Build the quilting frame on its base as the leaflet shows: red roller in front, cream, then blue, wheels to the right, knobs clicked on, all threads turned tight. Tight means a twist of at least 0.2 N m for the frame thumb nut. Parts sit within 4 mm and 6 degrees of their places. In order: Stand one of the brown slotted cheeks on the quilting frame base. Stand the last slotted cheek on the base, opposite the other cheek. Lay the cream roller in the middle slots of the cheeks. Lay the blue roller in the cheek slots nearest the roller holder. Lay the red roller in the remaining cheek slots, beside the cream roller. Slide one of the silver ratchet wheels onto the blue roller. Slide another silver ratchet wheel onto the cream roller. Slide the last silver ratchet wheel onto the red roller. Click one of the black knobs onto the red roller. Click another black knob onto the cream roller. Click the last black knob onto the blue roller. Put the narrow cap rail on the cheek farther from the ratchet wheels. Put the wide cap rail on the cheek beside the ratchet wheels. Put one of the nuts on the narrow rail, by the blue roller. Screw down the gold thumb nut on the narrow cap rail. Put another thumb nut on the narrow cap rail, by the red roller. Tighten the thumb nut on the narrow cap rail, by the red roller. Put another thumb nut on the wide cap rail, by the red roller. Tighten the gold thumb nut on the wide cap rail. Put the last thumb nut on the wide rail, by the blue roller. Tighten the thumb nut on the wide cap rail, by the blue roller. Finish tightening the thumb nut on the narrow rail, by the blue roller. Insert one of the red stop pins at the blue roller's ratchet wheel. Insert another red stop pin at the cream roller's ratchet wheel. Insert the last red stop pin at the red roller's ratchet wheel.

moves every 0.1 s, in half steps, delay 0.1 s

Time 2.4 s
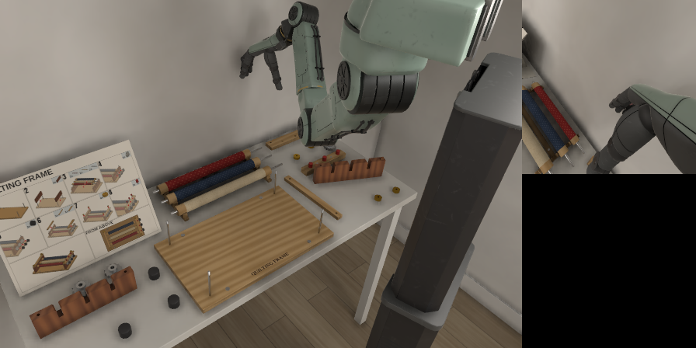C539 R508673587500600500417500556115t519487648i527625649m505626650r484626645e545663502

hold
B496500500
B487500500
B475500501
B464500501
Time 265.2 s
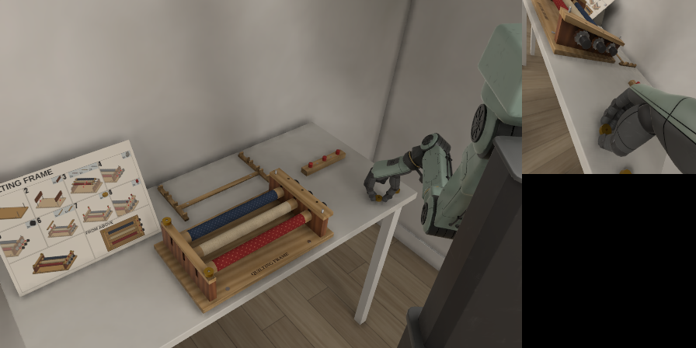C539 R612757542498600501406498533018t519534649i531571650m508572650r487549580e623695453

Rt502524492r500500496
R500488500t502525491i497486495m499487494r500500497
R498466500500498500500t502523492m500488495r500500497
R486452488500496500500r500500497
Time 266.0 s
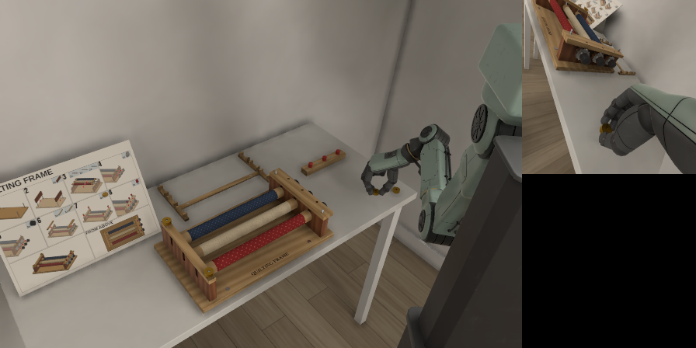C539 R605745537499600502405498531014t520538648i531571650m508570649r487549571e619697448

R426462442498494502500
R428462442498494502500r500501498
R428460442498494502500
R426460442498494502500
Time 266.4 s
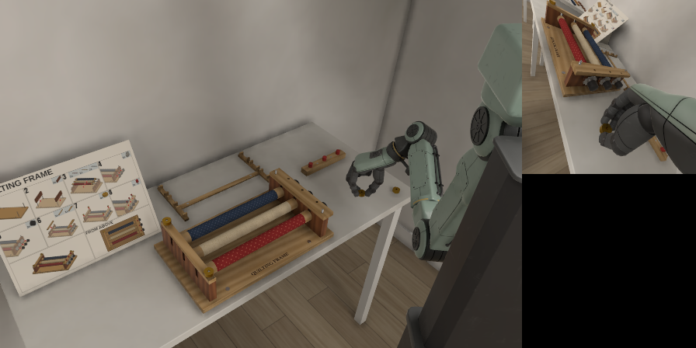C539 R589736524499600501404499526014t520538648i531571650m508570649r487550568e614701437

R426460442498494502500
R426462442498494502500
R426462442500494502500
R430462444500494502500
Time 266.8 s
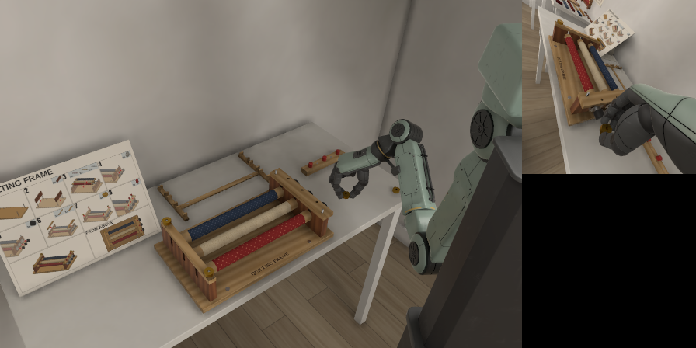C539 R571726509499600501402498521014t520538648i531571650m508570649r487551568e610703428

R432464446498494502500
R444480456498494502500
R463506471
R482522487498496502500
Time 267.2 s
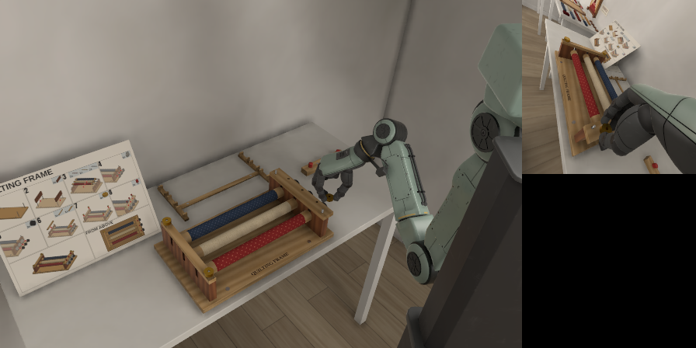C539 R558720499498600501402498518014t520538648i531571650m508570649r487551568e609703425

R494520496
R500512500
hold
hold
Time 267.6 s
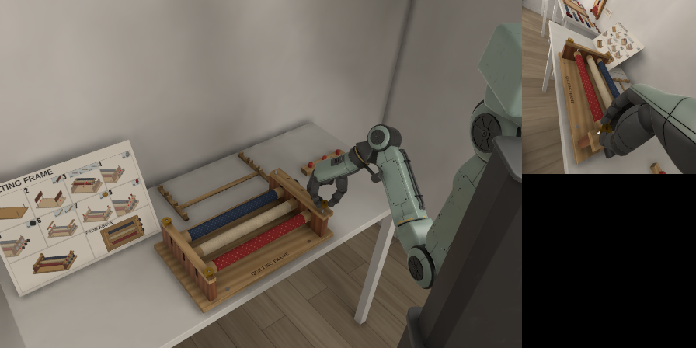C539 R556724498498600500401498516014t520538648i531571650m508570649r487551568e609703422

hold
R498508500
R496516498
R498518498
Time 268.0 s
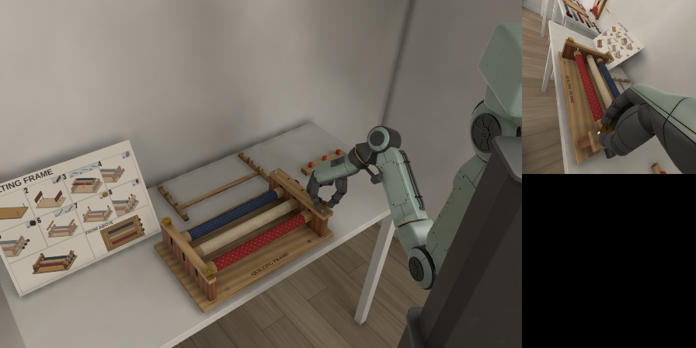C539 R556725498497600500401497516014t520538648i531571650m508570649r487551568e609703422

R500516500
R500516500i497485494m500490496r500501499
R500514500
R500510500
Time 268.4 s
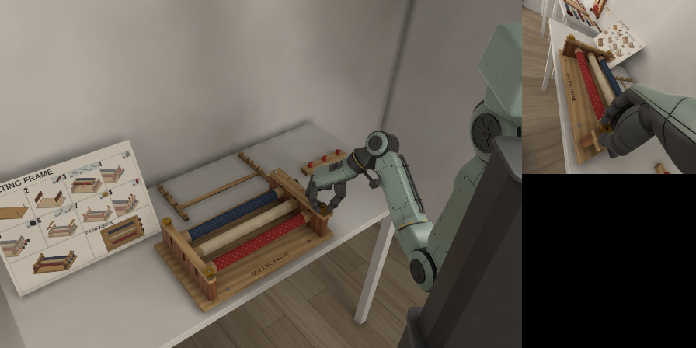C539 R556729497498600500401498516014t519538648i531571650m508570649r487551567e610704421

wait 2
Rt501513497i499493498m500495498
Rt500501500i500500501m500499500
Rt500499500i500501500m500501500
hold
Rt500500499i499501499m500501500
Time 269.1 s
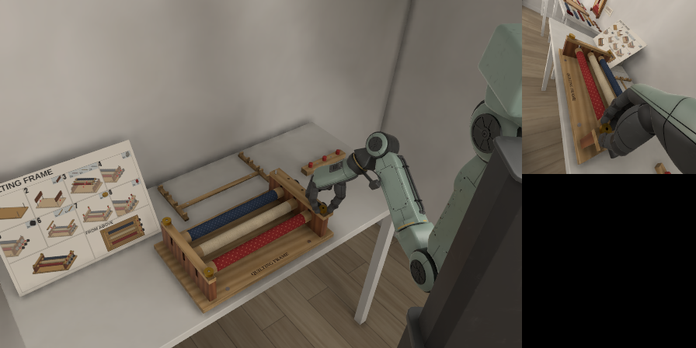C539 R555729497497600500401497516017t520535649i531572651m508571650r487552567e610704420

Rt500499500m500502500
Rt500496500i500505500m500506500r500500501
Rt500494500i500509500m500511500r500498506
Rt500495500i500509500m500510500
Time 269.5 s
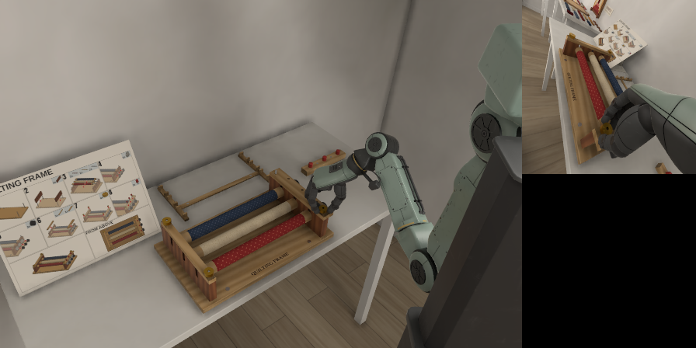C539 R556730497498600500401498516021t519534648i531574650m508573650r487552567e610704420

Rt500499500i500504500m500504500r500499506
R504498514t500502500r500499507
R509498540500500502500r500499506
R499500536500500504500i500499500r500499505
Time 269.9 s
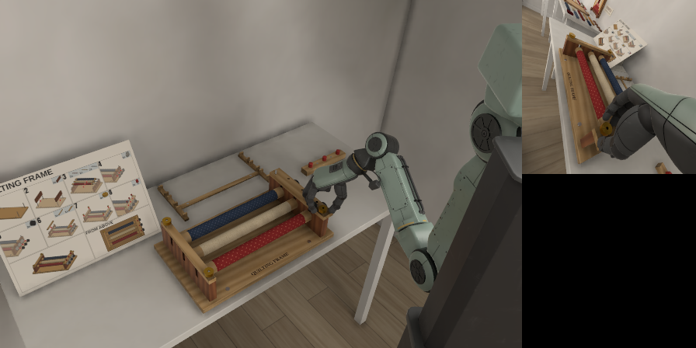C539 R556730498498600500401498516032t519530648i531582650m508582649r487550575e609704421

R472500501
R465500459
R484498433
R510498434t506504500
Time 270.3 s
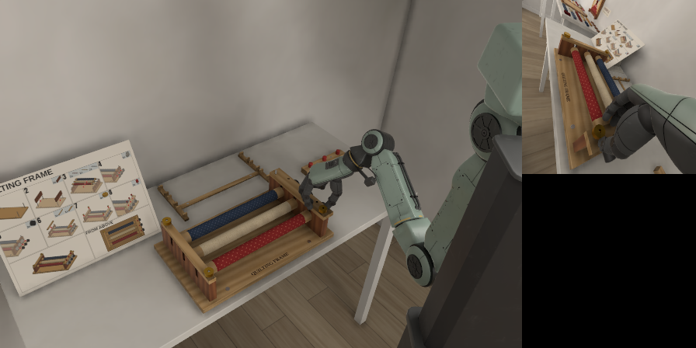C539 R552730500496600500401496516034t514528648i531581650m508581649r487549580e609703422

R533500459t509509500
R544502503t503504500
R540502545t500501500
R518500567t499499500
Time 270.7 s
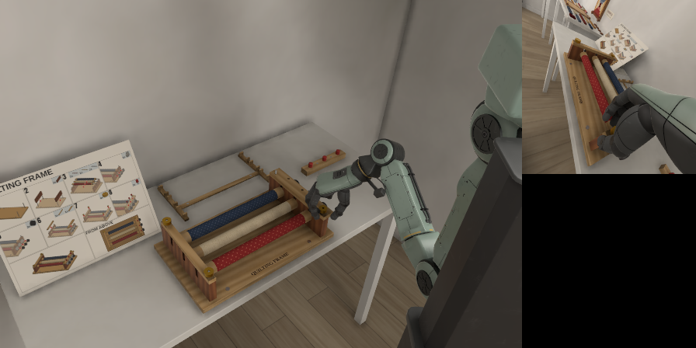C539 R558730491495600501401495516031t521532649i531581650m509583650r487549580e612704414

R494502566m499489498
R473502541i498494499
R456500497i498495499m500499500
R461498457i500499500
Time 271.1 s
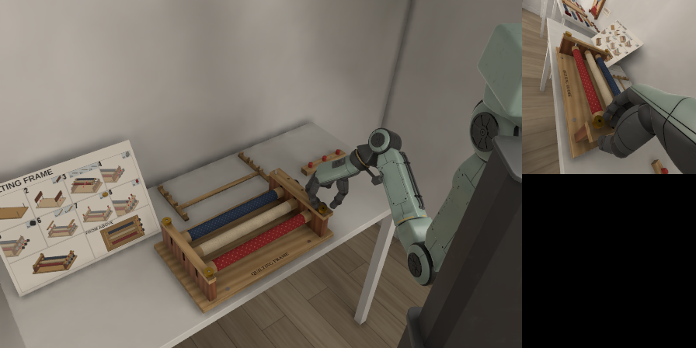C539 R557730503496600500401496516030t520532649i531581650m508580650r487549580e609703425

R482498433
R510500436t506504500
R533500461t508509499
R544500503t502503500
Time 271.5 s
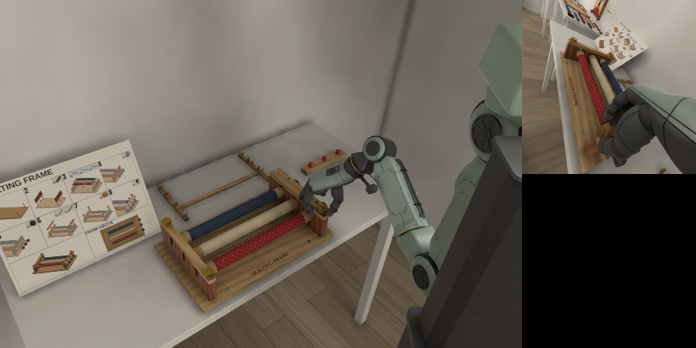C539 R554730491496600501401496516031t519530649i531581650m508580650r487549580e611704414

R540502545t500501500
R518502567
R494502568500502498500t499500500m498490498
R473502541m499494498
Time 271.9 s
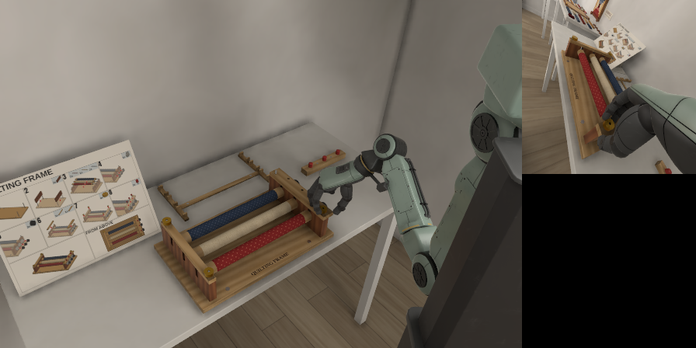C539 R559730498495600500401495515034t520532649i533586651m509585651r487549580e610704420

R456500497i498495499m500499500
R461498459i499499500
R482498433
R508500436t505505500m500501500
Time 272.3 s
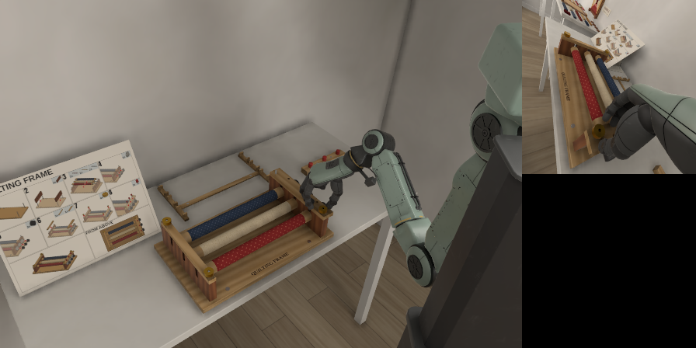C539 R552730500496600501401496516034t515527649i530580650m508580650r487549580e609703422

R533500461t507509499
R544500505t502503500
R540502547
R518502567t499499500
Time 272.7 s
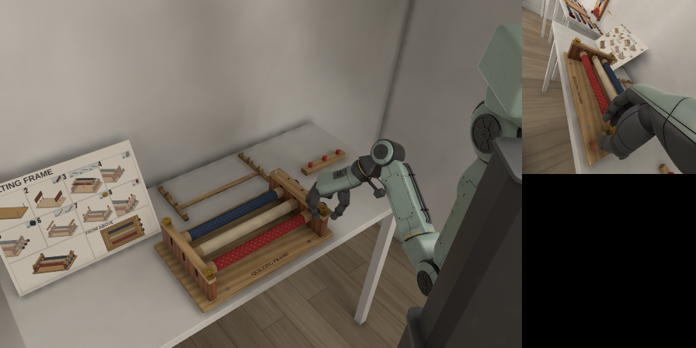C539 R558729492495600501401495516032t520533649i530580650m509588651r487549580e611704416

R492502566m499489498
R473502541
R458500499i499495499m500499500
R461498459i500499499
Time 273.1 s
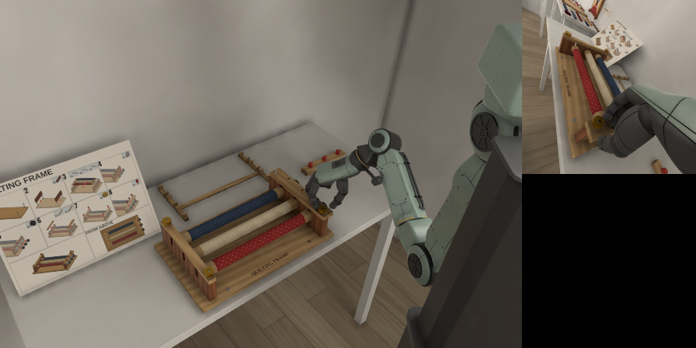C539 R557730503496600500401496516030t520532649i530581650m508580650r487549580e609703424

R480498433
R508500436t506506500
R533500461t507510499
R544500503t502503500
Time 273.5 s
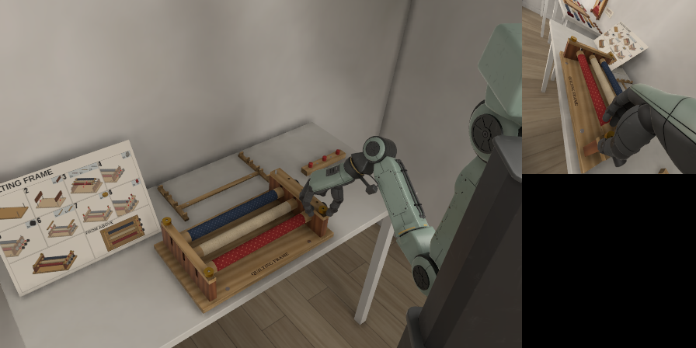C539 R554730491496600501401496516031t519531649i530580649m508580650r487549580e612704413

R540500545
R518502567t499499500
R492504568m498489497
R484502553m499493498
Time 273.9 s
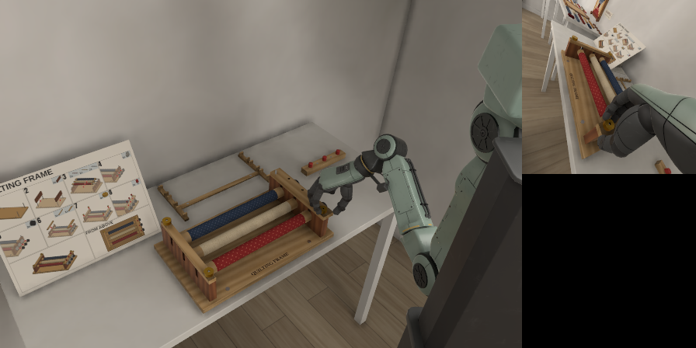C539 R559730499495600501401495516033t520532649i532586650m508583651r487549580e610703423

R493498524i499495500m500499500
R498498504i500499500
R498498498
Ri500501500m500501500
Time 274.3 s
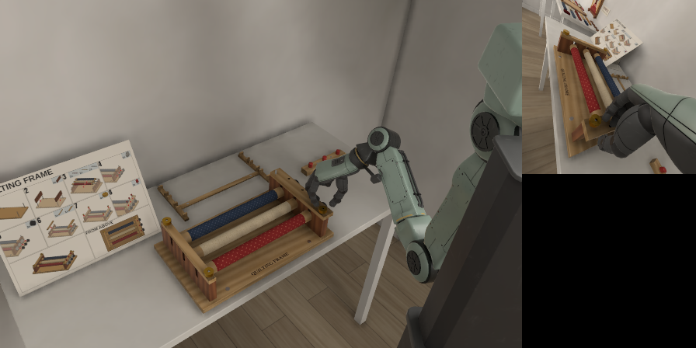C539 R557730504496600501401496516029t519532649i530580650m508580650r487549580e609703426

hold
hold
R500500502
hold
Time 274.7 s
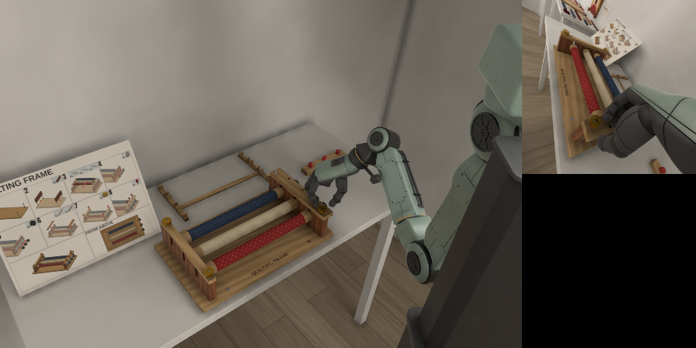C539 R557730505496600501401496516030t519532649i530580650m508581650r487549580e609703426

hold
R477500483
R459500463
R472500443
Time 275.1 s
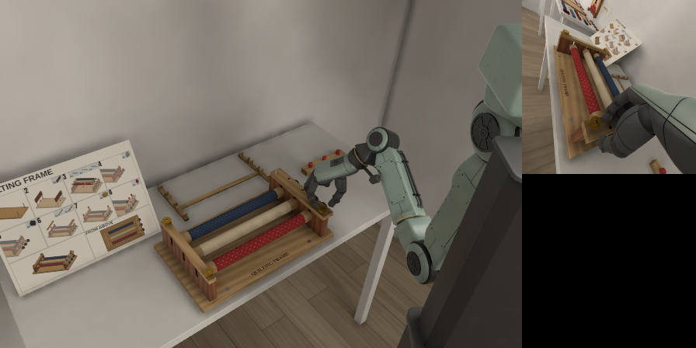C539 R555730503496600501401496516030t519532649i530581650m508581650r487549580e609703425

R496500432t502501500
R522502445t510507500
R541500479t507508499
R543500525t501502500
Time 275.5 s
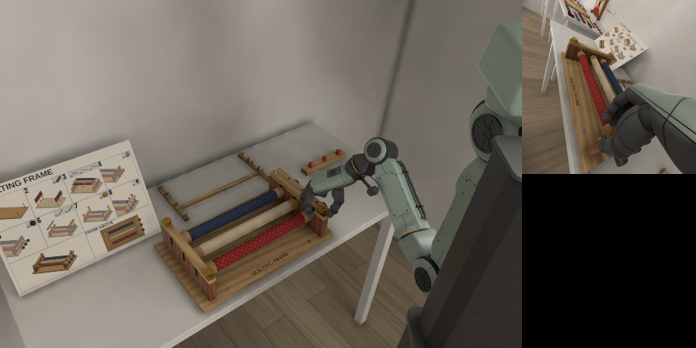C539 R554730492496600501401496516031t519530649i530581650m508581650r487549580e611704414

R532502559t499500500
R506502570m499493498
R482502559m499491497
R465502519i499493499m500498499
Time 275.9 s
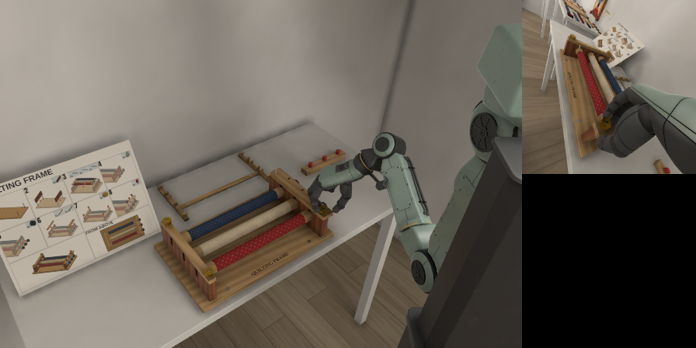C539 R558730502495600501401495516031t520532649i531584650m508581650r487549580e609703424

R455498478i500498500
R470498445m500501501
R494500428m500501501
R522500445t509508500
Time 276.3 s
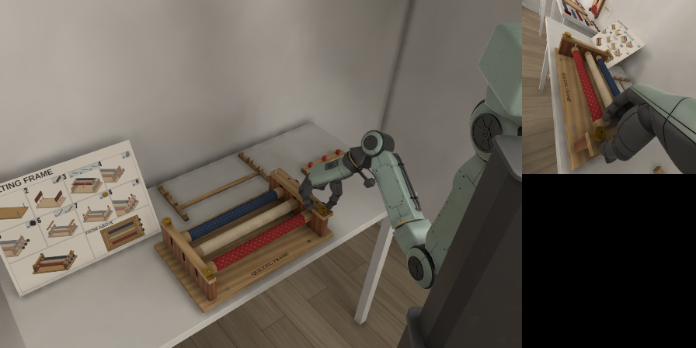C539 R552730498496600501401496516036t512525649i531580650m508580649r487549580e609704421

R541500479t506508499
R543500525t501502500
R532502559t499499500
R506502572m499493498
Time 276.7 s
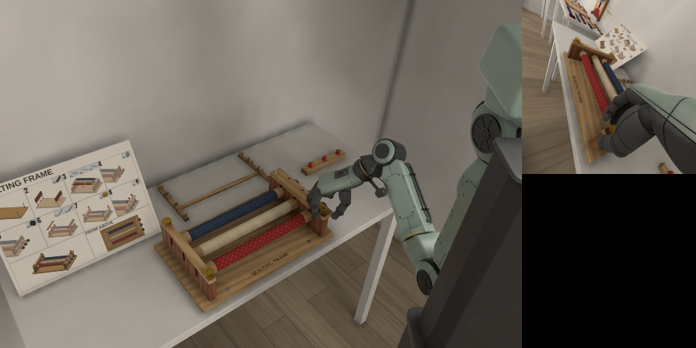C539 R558729492495600501401495516032t521533649i531580650m509587651r487549580e611704415

R482502559m499490497
R463500519i498493498m500498499
R455498478i499498499
R470498445
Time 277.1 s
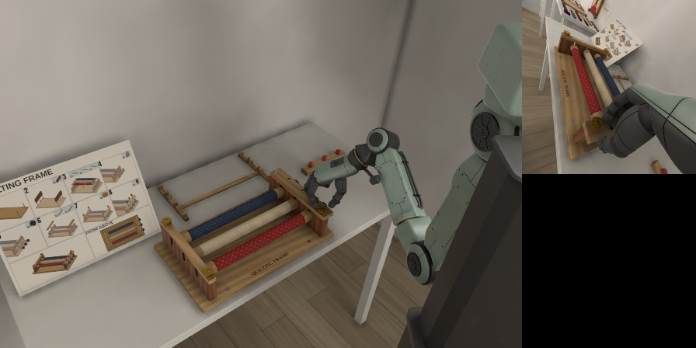C539 R554730503496600500401496516032t517529649i531580650m508580649r487549580e609703424

R494500428t507506500i500501501
R522500445t508508500
R541500481t505508499
R543500527t501502500
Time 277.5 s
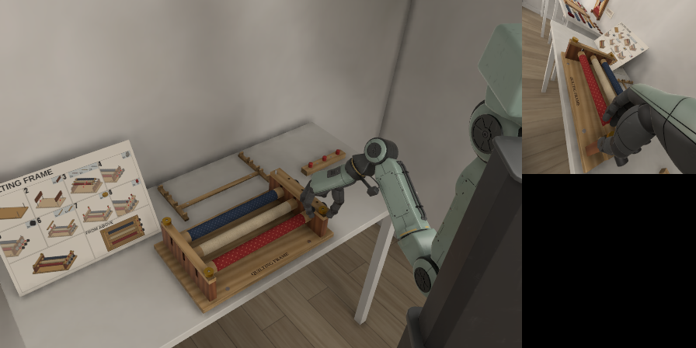C539 R555730491496600501401496516030t520531649i530581650m508580649r487549580e612704413

R532502559t499500500
R506502570m499493499
R482502559t499499500i499496499m499491498
R463502519i499492498m500498500
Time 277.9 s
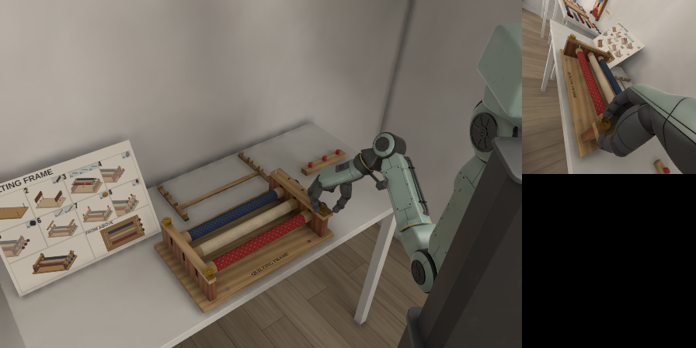C539 R558730502495600501401495516031t520532649i531584651m508581650r487549580e609703424

R455498478i500498499
R470498443m500501500
R494500428t506506499
R520500443t511508499
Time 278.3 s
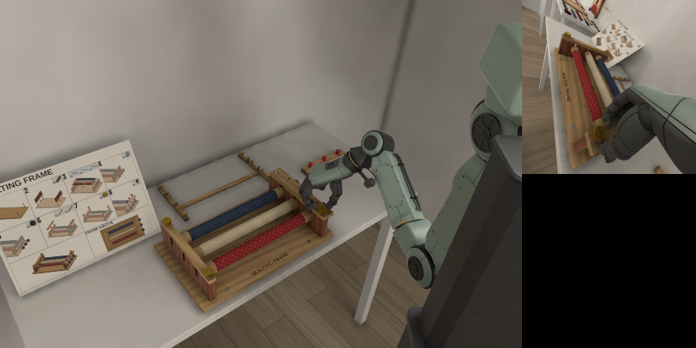C539 R552730498496600501401496516036t511525649i531580650m508580650r487549580e609704421

R541500479t507509498i500501500
R545500524t501502500
R532502559t499499500
R504502572t498498501m499492499
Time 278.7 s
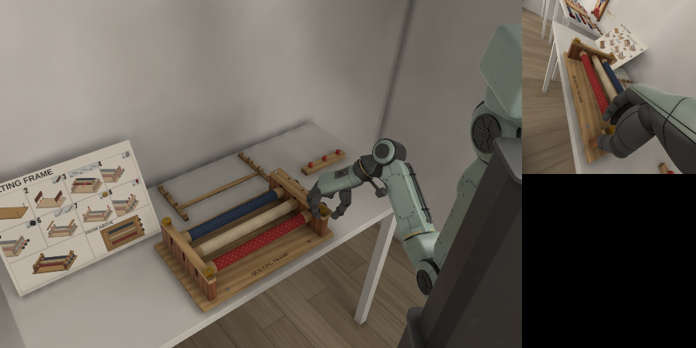C539 R558729492495600501401495516031t521534648i531581650m509588651r487549580e611704414

R484502563m499490498
R485500537i498493499m500497499
Rm500501500
Ri500499500m500501500
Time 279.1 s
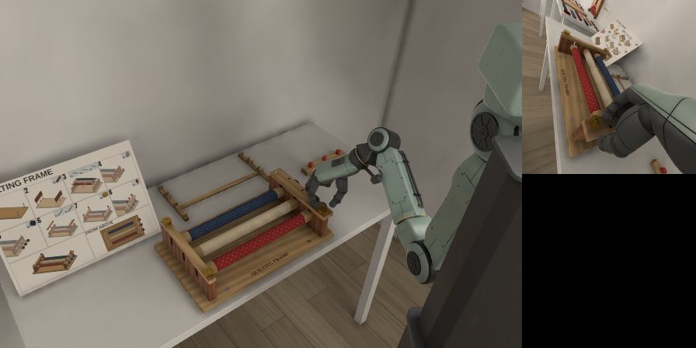C539 R557730505496600500401496516030t520532649i531581650m508579650r487549580e609703426

hold
hold
hold
R477500485
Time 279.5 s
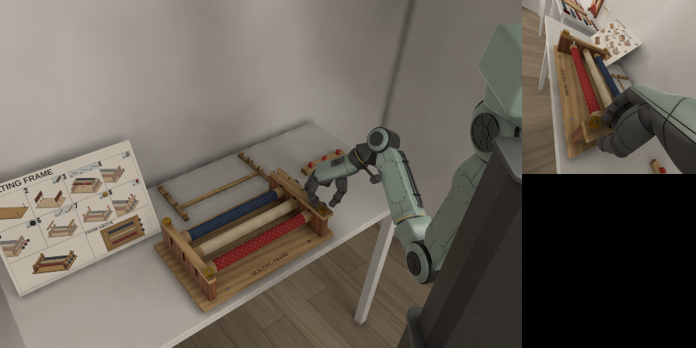C539 R557730504496600501401496516030t520531649i531580650m508580650r487549580e609703426

R459500463
R472500443
R498500432
R522500445t509507499
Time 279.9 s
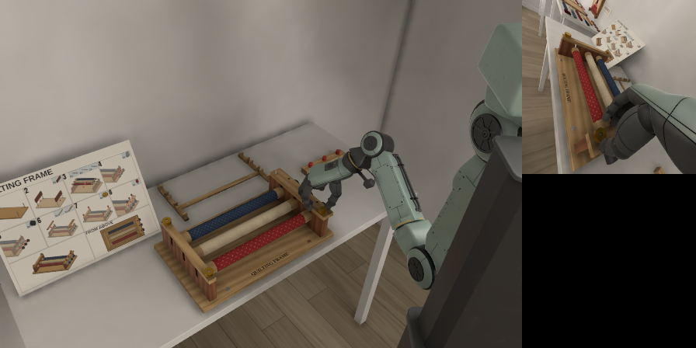C539 R552730498496600501401496516036t511525649i531580650m508580650r487549580e609704421

R541500479t506508499
R543502525t501502500
R532502559
R506502572t499499500
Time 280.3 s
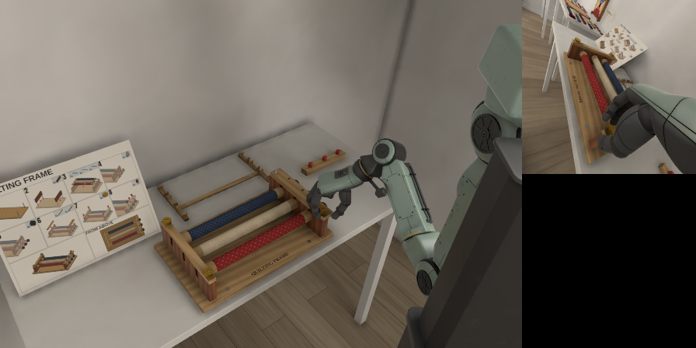C539 R558729492495600501401495516032t521533648i531580650m509587651r487549580e611704415

R482502561m499490498
R465500523i498493499m500497499
R457498477m501500500
R470498443i500500501m500501500
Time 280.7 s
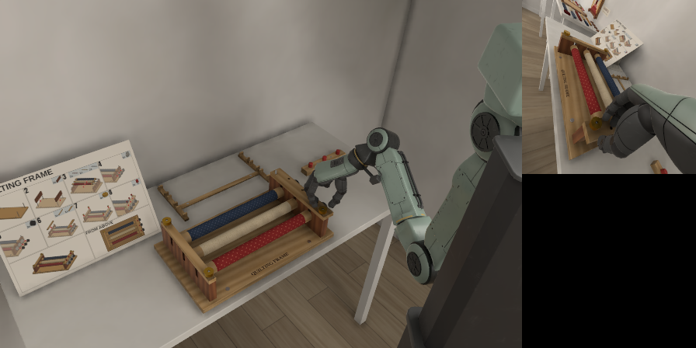C539 R554730503496600500401496516029t520532648i531580650m508579649r487549580e609703424

R494500430i500501500
R522500445t509506500
R541500479t507508500
R543502525t501502500
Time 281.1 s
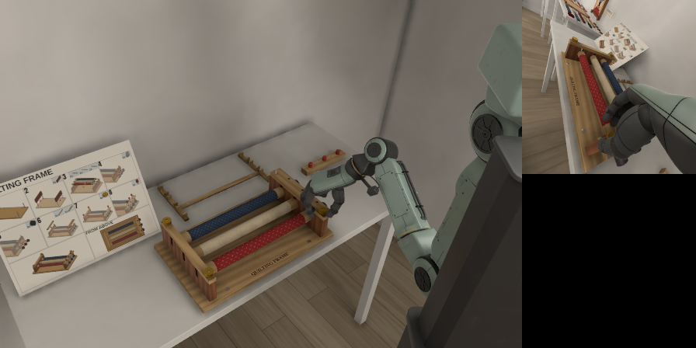C539 R555729491496600501401496516030t519531649i531581650m508580650r487549580e612704413

R532502559
R507502574t499499500
R484502559m499489498
R482500509i498493499m500498500
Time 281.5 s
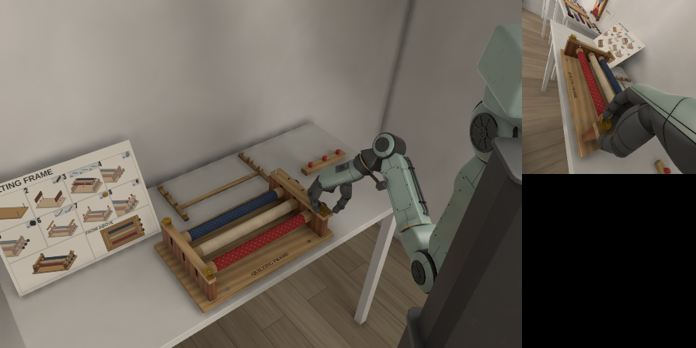C539 R559730500495600501401495515033t520532649i532587651m508582650r487549580e610704421

R487498462
R493498460i500499500
R495500482m500501500
Ri500501500
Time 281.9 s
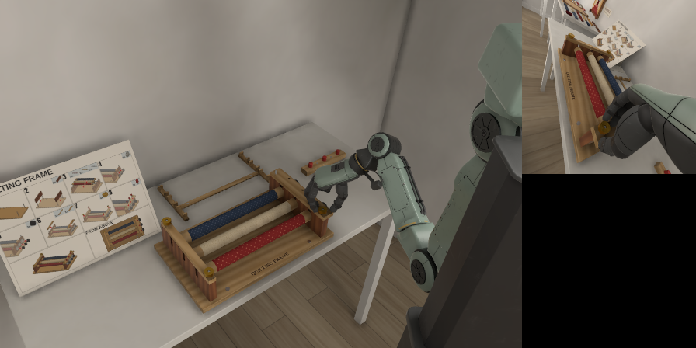C539 R556730497496600501401496516031t518530649i530580650m508580650r487549580e610704419

R500502504
hold
R500500500500494500500
R500500500500486500500
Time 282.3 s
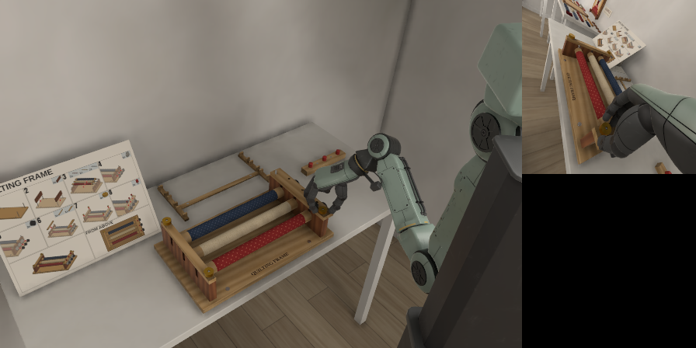C539 R556730497496600501401496516030t520532649i530581650m508581650r487549580e610704419

R500502502500484500500
R500502502500486500500
R500502502500490500500
hold
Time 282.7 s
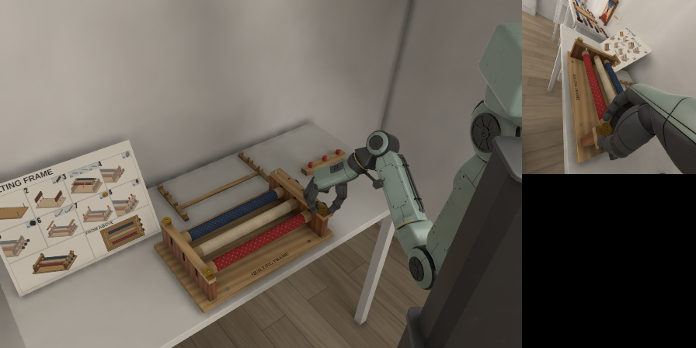C539 R556730497496600501400496506030t521532649i530581650m508581650r487549580e609703422

Rt498499500
hold
Rt498501500i500499500m500498500
Rt499504500i500496500m500495500
hold
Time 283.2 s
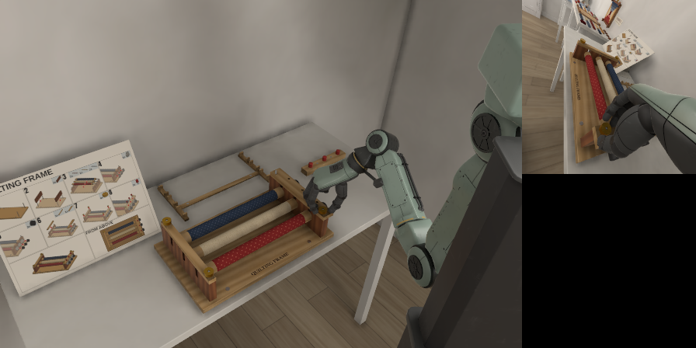C539 R556730497496600500400496504028t520532649i530580650m508579650r487549580e609703423

R500502500t499501500i500496500m500495500
Rt499500500i500496500m500495500
Ri500496500m500495500
Rt499501500i501500500m500499500
Rt500511498i500497499m500496498r500500499
Rt502524493i498490497m500490495r500500496
